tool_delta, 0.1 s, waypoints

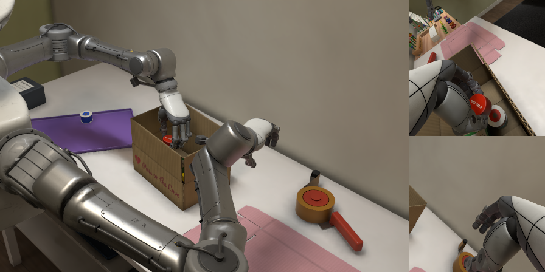R 141 774 1109, 21 91 36, 46 -42 78, 54, tips 13 16 134, 25 85 135, 6 86 135, -12 87 131. L -94 890 1327, -13 99 1, -62 -9 78, 34, tips 14 -25 134, 25 -75 135, 6 -75 136, -11 -70 131. Base. Camera 1046, 1 55 84, 100 -1 0

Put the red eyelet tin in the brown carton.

R500500500500500500501t500500500i501500500m500501501 L496498538501499496486t501490498i498507498m500504499 B500500500
